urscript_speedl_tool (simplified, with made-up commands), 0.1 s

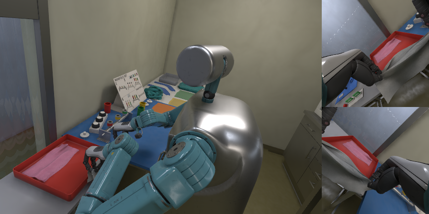R -119 576 768, -16 98 5, -94 -17 29, 0, tips 16 30 124, 21 45 124, 3 44 124. L -175 578 580, -16 99 5, 94 17 -29, 0, tips 15 -31 124, 21 -45 124, 3 -45 124. Base. Camera 724, 7 41 91, 98 -17 0

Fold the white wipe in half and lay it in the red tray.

right: speedl(in_tool([0.000, 0.000, 0.000, 0.00, 0.00, 0.00]), a=5)
right: rq_move(255)
right: set_thumb([0.000, 0.000, 0.000])
right: set_index([0.000, 0.000, 0.000])
right: set_middle([0.000, 0.000, 0.000])
left: speedl(in_tool([0.000, 0.000, 0.000, 0.00, 0.00, 0.00]), a=5)
left: rq_move(255)
left: set_thumb([0.000, 0.000, 0.000])
left: set_index([0.000, 0.000, 0.000])
left: set_middle([0.000, 0.000, 0.000])
set_base([0.055, 0.111, 0.00])
